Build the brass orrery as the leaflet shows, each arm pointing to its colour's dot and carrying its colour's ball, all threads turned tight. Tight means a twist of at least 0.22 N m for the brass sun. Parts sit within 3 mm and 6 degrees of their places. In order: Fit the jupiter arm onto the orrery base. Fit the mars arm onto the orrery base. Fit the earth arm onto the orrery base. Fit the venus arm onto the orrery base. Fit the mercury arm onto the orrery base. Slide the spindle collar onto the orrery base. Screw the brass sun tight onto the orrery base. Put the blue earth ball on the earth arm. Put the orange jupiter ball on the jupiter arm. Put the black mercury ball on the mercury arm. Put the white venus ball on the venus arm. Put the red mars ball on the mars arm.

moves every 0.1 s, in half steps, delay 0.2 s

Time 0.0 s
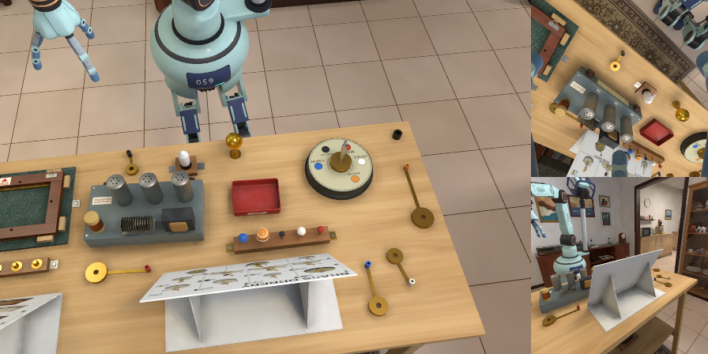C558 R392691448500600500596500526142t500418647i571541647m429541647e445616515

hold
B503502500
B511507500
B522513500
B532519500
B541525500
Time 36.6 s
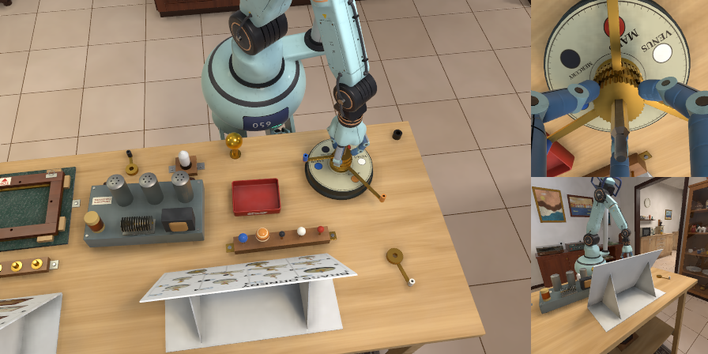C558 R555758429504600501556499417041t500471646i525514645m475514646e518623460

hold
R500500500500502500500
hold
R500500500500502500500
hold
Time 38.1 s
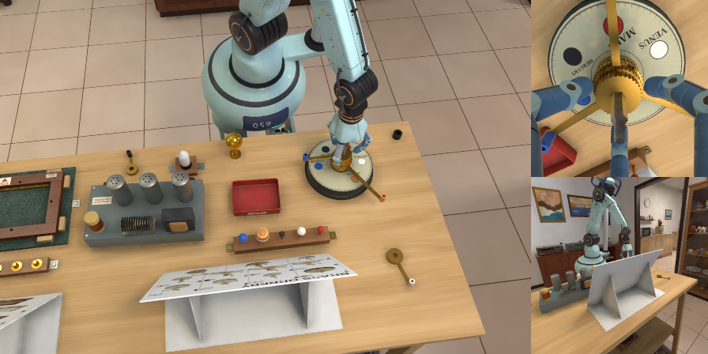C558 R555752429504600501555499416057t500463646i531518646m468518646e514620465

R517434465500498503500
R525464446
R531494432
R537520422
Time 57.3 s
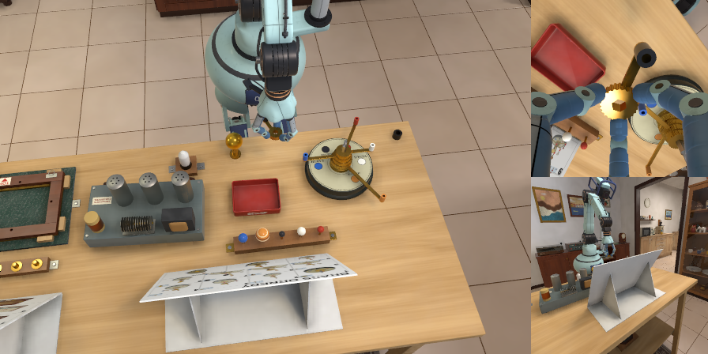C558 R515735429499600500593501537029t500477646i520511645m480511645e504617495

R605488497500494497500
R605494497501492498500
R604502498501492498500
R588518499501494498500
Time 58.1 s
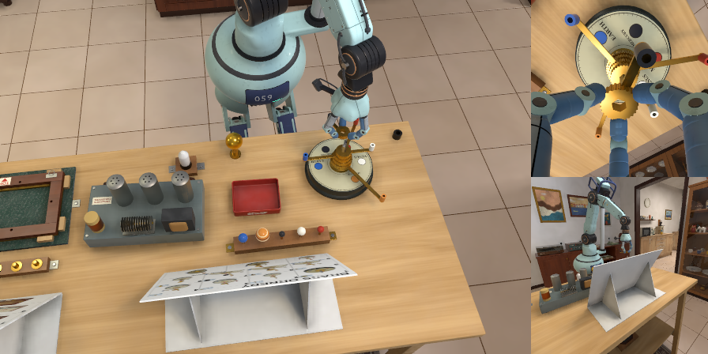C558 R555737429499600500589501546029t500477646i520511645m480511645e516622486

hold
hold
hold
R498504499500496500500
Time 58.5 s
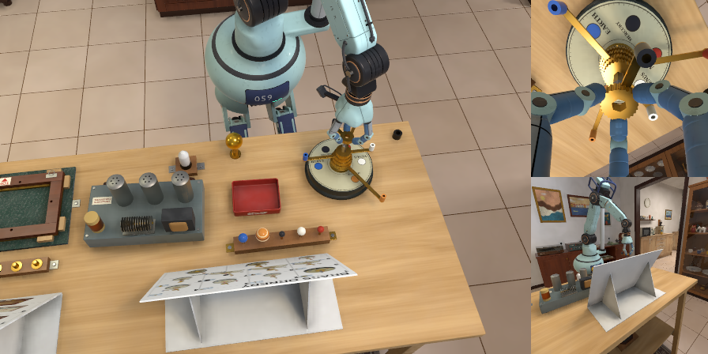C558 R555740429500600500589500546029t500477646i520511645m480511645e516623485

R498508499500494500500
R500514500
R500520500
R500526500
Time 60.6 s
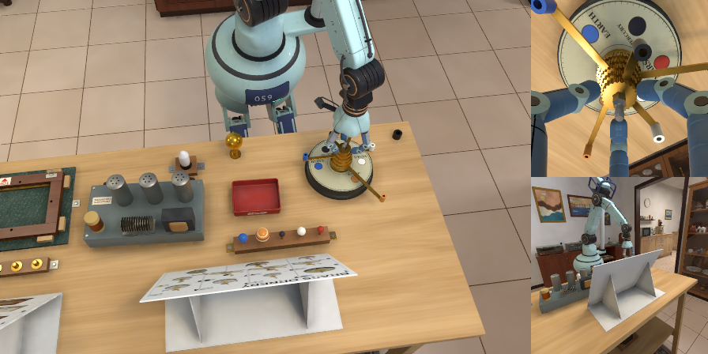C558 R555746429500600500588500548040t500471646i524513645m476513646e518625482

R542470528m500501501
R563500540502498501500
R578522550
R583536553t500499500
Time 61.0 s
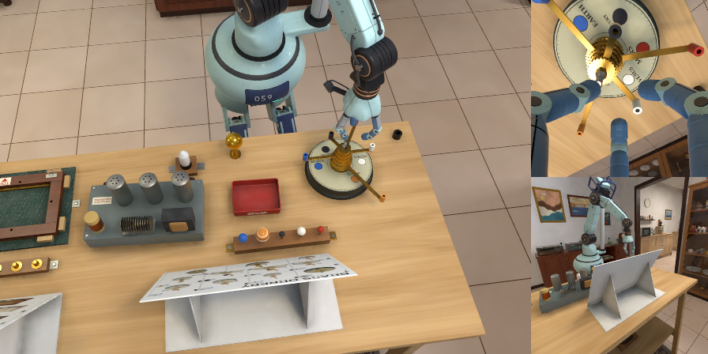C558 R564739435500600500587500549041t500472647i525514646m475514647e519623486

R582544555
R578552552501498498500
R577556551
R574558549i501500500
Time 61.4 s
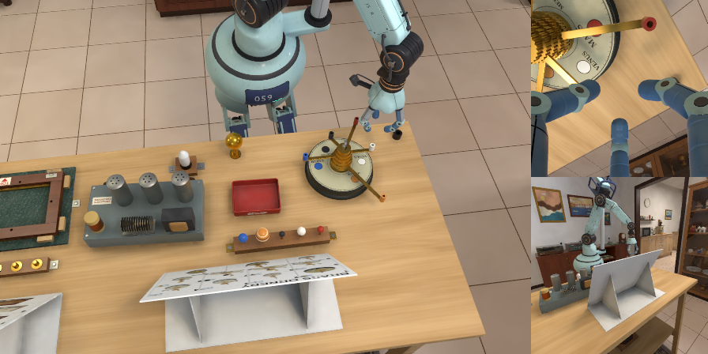C558 R582748447499600500587501549041t500471647i525514646m475515647e530627484

R569560548
R562568541500498497500
R551568533
R528554520
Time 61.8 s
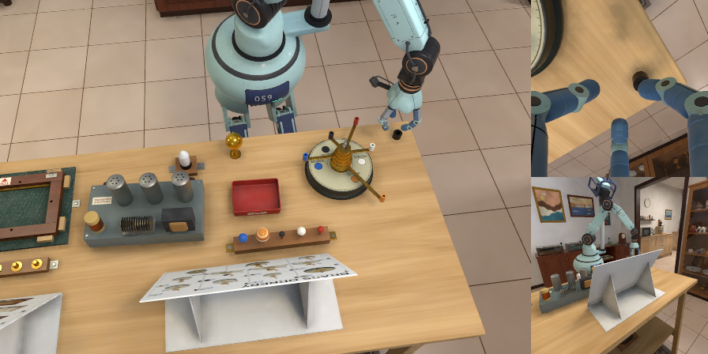C558 R596760457499600500587501550042t500471647i525514646m475515647e541633483

R513538510
R503518502
R500504500500500500500
hold
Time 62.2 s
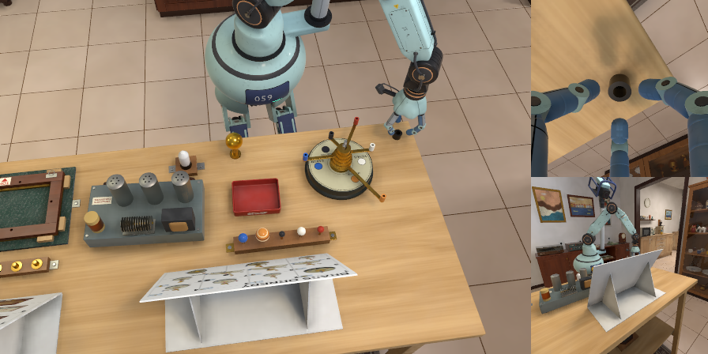C558 R601771461500600500586500550042t500471647i525514646m475515647e551641481

hold
R500506500
R501514498t500504500i497499500m503498500
R501524498t500505498i494497498m506496498
R500528500t500503500i497499500m502499500
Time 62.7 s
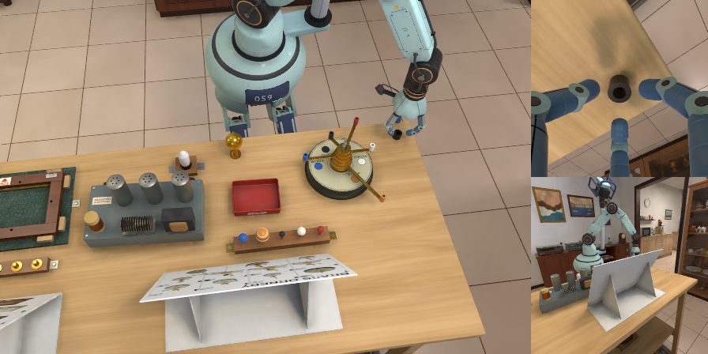C558 R601772461500600500586500550042t500471647i525514646m475514647e551642481

R500522500t500505499i494497498m507496498
R500516500t500498501i501501501m499501501
Rt500499501
hold
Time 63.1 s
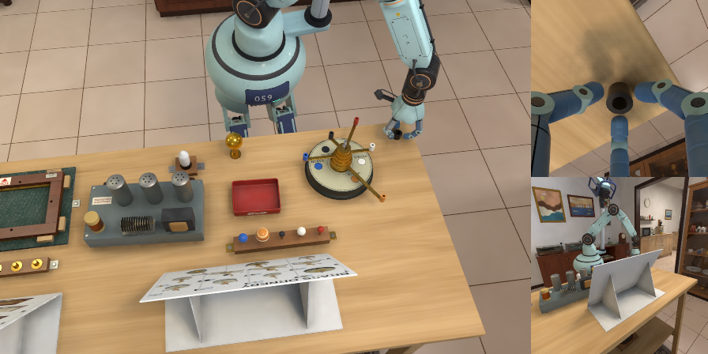C558 R602776460500600500586500550032t500475646i521512646m479512646e553644480

hold
R499502502t500512500i490494500m510494500
Ri490494500m510494500
R499502502t500504500i495497500m505497500
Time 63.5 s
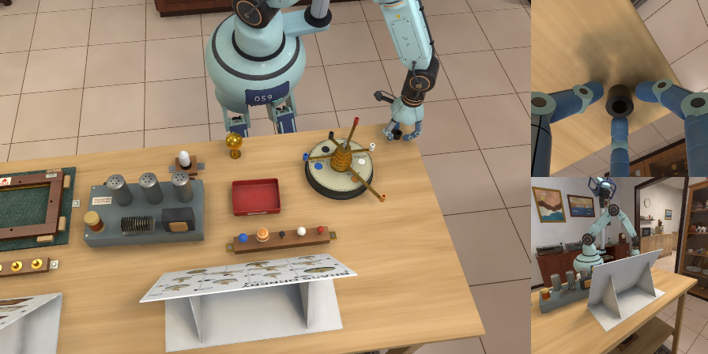C558 R602777460500600500586500550034t500475647i522513646m478513647e554645479

Rt500505497i494496496m507496496
Rt500512493i486492491m515491490
R500500500t500518490i479488486m521488486
R500490500
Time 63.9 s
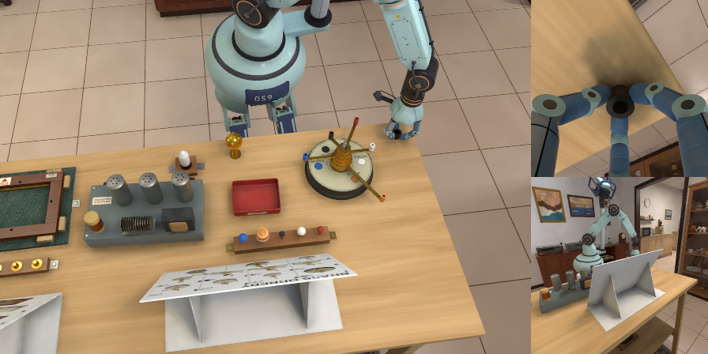C558 R601778461500600500586500550020t500482647i517509647m485509647e554645479

R498476499t500516492m519489488
R491456495
R483438489m519490488
R466428475
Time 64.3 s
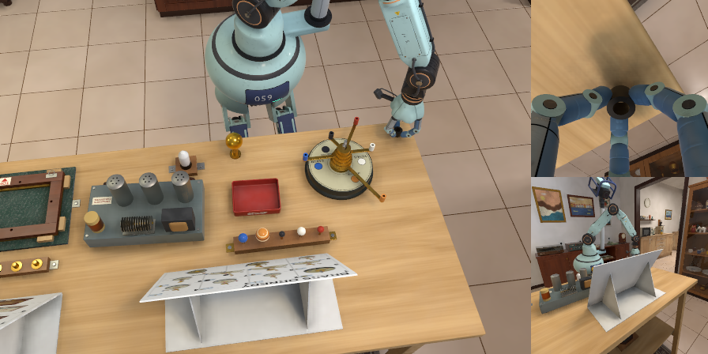C558 R601774461500600500586500550018t500484646i516509646m485508646e553643480

R449428464
R438434459
R432442456
R429446451
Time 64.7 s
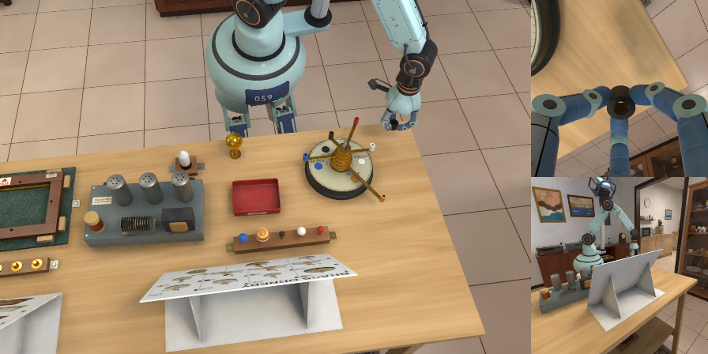C558 R590757453500600500586500550018t500484646i516509646m486508646e538631483

R427450450
R425452450
R425456450
R424458447
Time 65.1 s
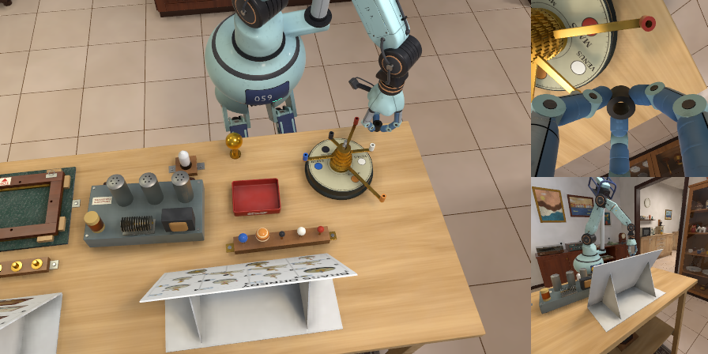C558 R576747444501600500586499550018t500484646i516509646m486508646e528626484

R429462451
R440474457
R454486468
R474502482
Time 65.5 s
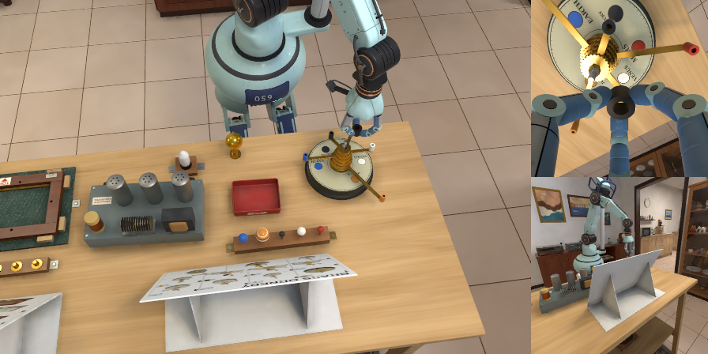C558 R560738432501600500586499550018t500484646i516509646m486508646e518622486

R491512493
R498512499
hold
Rm520491488
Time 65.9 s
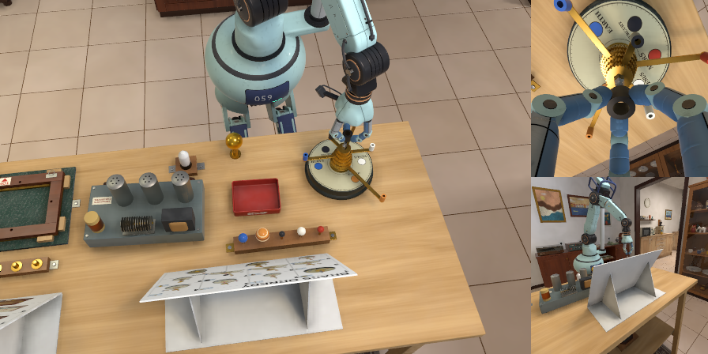C558 R555739429500600500586500550018t500484646i516509646m486508646e516623485

hold
hold
R501504498502500501500
R500510497
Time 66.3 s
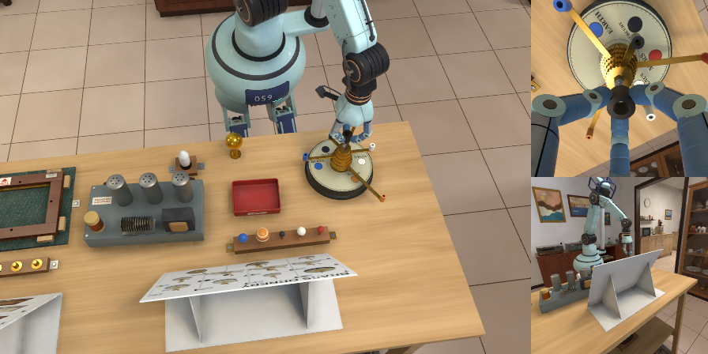C558 R555739429500600500586500550018t500484646i516509646m486509646e516623485

R500520497
R500528500
R500534500
R500536500
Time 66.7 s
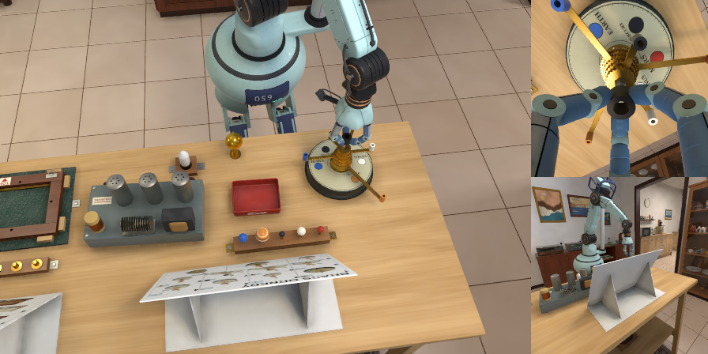C558 R555743429499600501586500550018t500484646i516509646m486509646e518624482

R500528500
R500516500
R500508500
hold
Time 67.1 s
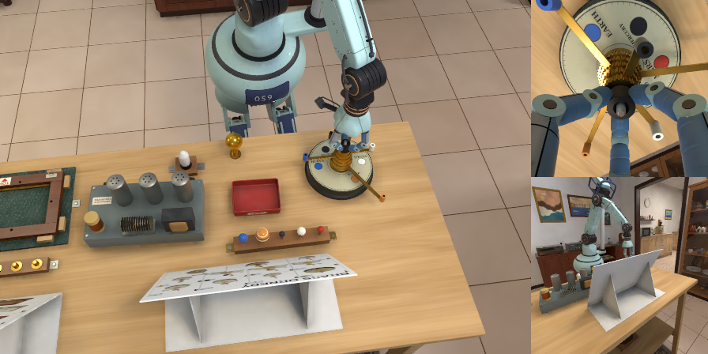C558 R555749429499600501586500550018t500484646i516509646m486509646e520626479

hold
R500500500t500508496i489494494m510495495
Rt500501500i499500500m501500500
Rt500498500i502501500m498501500
R500496500t500496500i503502500m497502500
R500486500t500492500i506503500m494503500
R498470499t500497500i501501500m498501500
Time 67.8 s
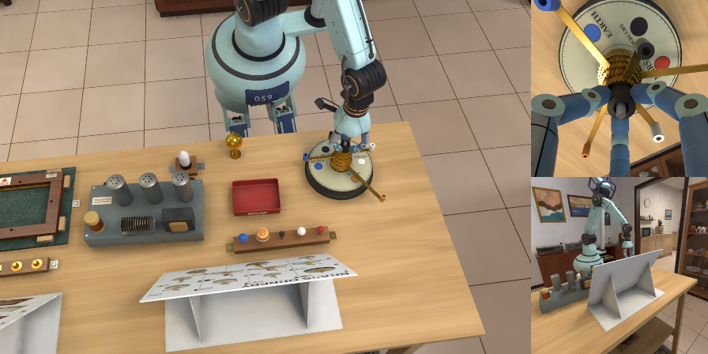C558 R555749429499600501586500550023t500482646i518510646m484510646e520626479

R492446501t500487500i510506500m489506500
R482430503t500483500i514508500m484509500
R458442510
R432464515
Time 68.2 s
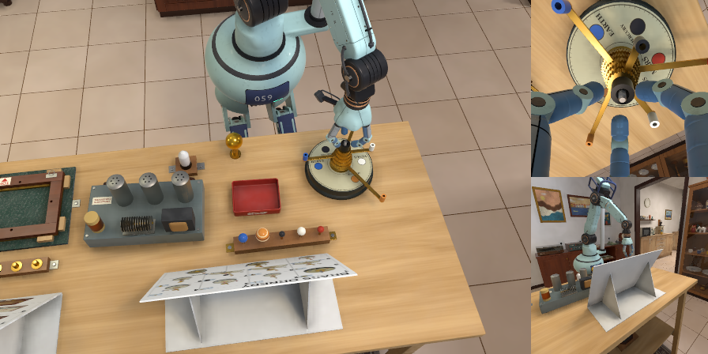C558 R554740429499600501586500550040t500472646i525514646m477514646e517624483

R412488517t500497500i503502500m496502500
R401506518
R396514522
R394516523
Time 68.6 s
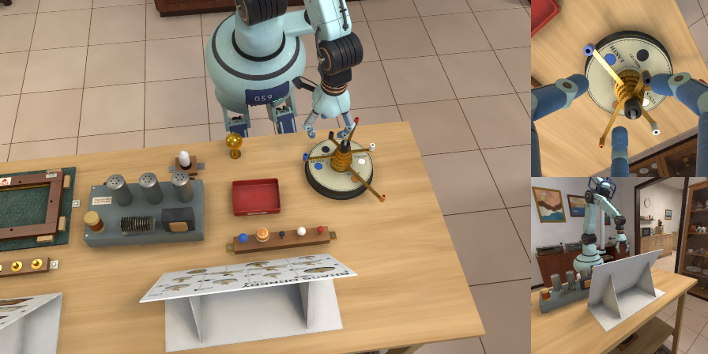C558 R535734432500600501586500550065t500459646i535520646m465520646e507618494

R396516522
R395516519499500502500
R397516520
R393518522
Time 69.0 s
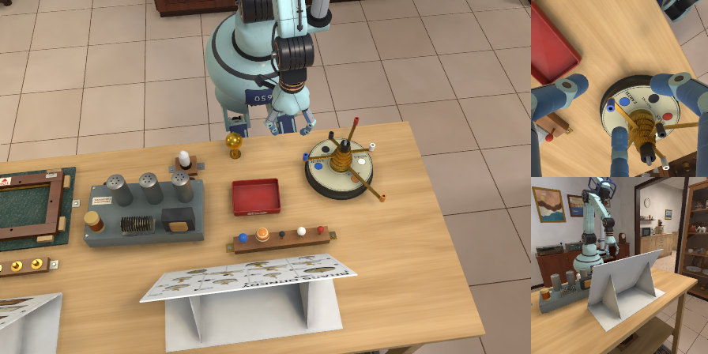C558 R515737436500600501586499550065t500459646i535520646m465520646e504616499

R397520520
R397524520
R412540517
R436552513
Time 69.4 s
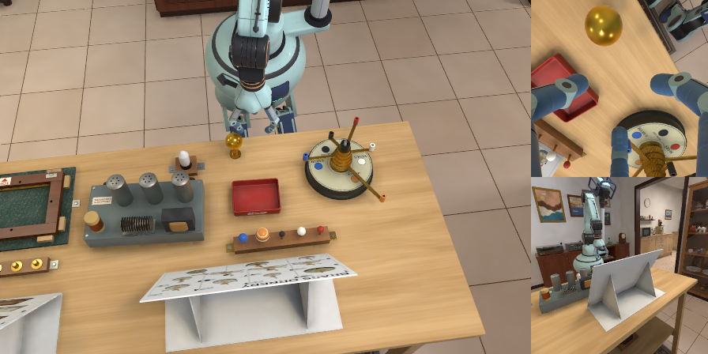C558 R492741441501600500586500550065t500459646i535520646m465520646e501616500

R462550506
R485538503
R496520502499500502500
hold
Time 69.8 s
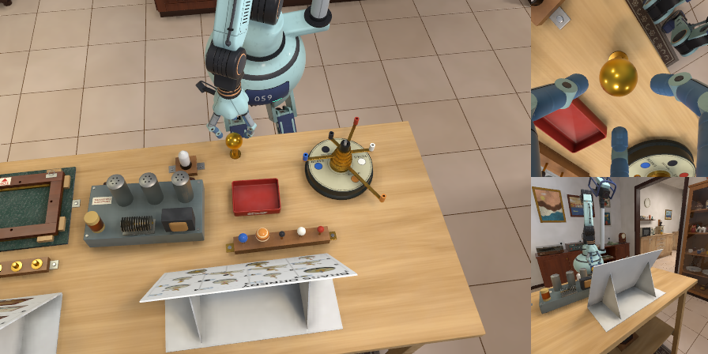C558 R480752443500600500586500550065t500459646i535520646m465520646e497619490

hold
hold
R501510498
R500524497t500503500i497499500m503498500
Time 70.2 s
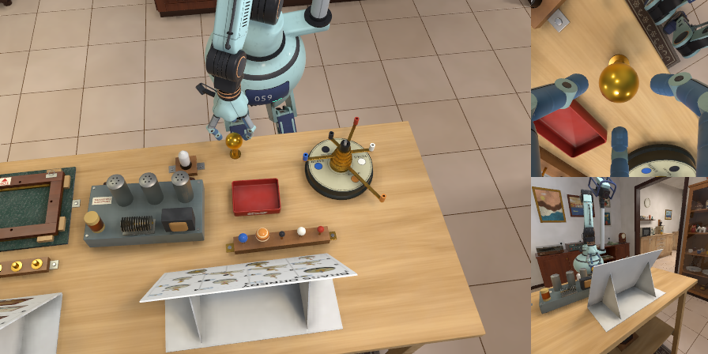C558 R480753443500600500586500550065t500459646i535520646m465520646e497619490

R500538497t500504499i494497499m505497499
R500546500t500503500i498499500m502499500
R500538500t500506499i492495499m508496499
R500524500t500499501i501500501m499500501
